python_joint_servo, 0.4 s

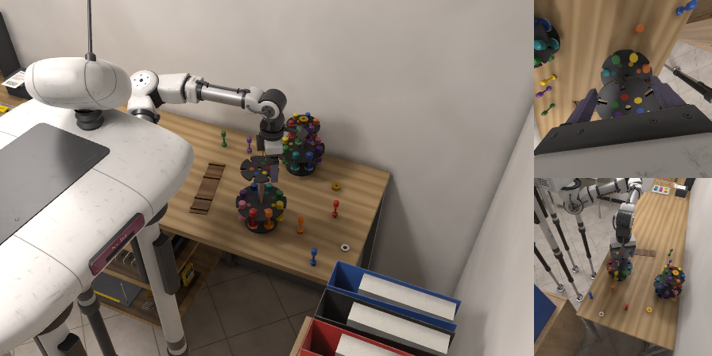R joints -38 107 81 117 -109 -90 -25, 627 -167 228, 1 -1 -100, -82 -57 0, 91. Torso joints 688. Base. Camera -402 -706 1256, 65 35 -68, 48 -88 0
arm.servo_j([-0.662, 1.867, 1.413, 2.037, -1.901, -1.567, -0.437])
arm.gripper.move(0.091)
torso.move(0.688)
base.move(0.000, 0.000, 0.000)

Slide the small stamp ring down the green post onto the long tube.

arm.servo_j([-0.660, 1.863, 1.419, 2.038, -1.897, -1.564, -0.439])
arm.gripper.move(0.081)
